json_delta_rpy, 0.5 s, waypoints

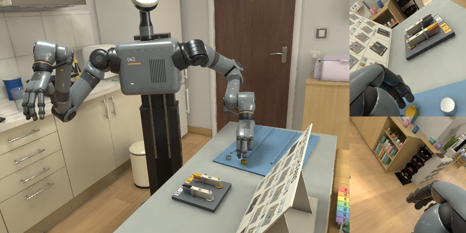R 480 -301 325, 0 1 -100, 100 0 0, 96, tips 17 -13 122, 29 106 123, 6 107 125, -18 107 121. L 319 397 51, 1 0 -100, -99 17 -1, 31, tips 17 -23 123, 26 -70 125, 6 -70 124, -13 -40 67. Base. Camera 1338 242 596, -93 -10 -34, -8 99 -7

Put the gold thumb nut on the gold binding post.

{"right": {"position": {"x": -0.1, "y": 0.0, "z": 0.0}, "thumb": {"thumb_x": -0.1, "thumb_y": 0.1, "thumb_z": 0.0}}, "left": {"position": {"x": 13.5, "y": 5.8, "z": -26.3}, "thumb": {"thumb_x": -0.1, "thumb_y": 0.0, "thumb_z": -0.1}, "index": {"index_x": 0.0, "index_y": -0.7, "index_z": 0.1}, "middle": {"middle_x": 0.0, "middle_y": -0.2, "middle_z": 0.1}, "ring": {"ring_x": 0.0, "ring_y": -0.2, "ring_z": 0.4}}}
